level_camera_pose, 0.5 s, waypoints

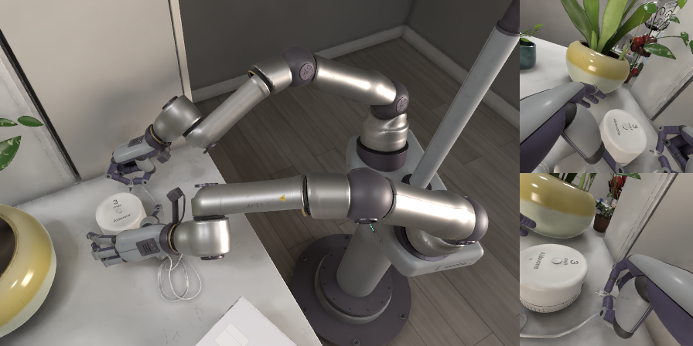R -300 825 589, -11 97 -23, -99 -10 8, 0, tips 17 40 113, 24 61 114, 5 32 79, -11 28 71. L -272 771 445, -45 57 68, 83 -2 56, 106, tips 17 24 129, 30 -126 131, 5 -127 131, -19 -127 127. Camera 852, 3 79 61, 100 -3 0
R425706397489597477401490508000t500500500i500500500m500500500r500500500 L432693361455557568583498556106t500500500i500500500m500500500r500500500

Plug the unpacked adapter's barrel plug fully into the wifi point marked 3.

Rt501504497i500496497 L431694363455557568583498556106t500499501i500502501m500501501r500501501
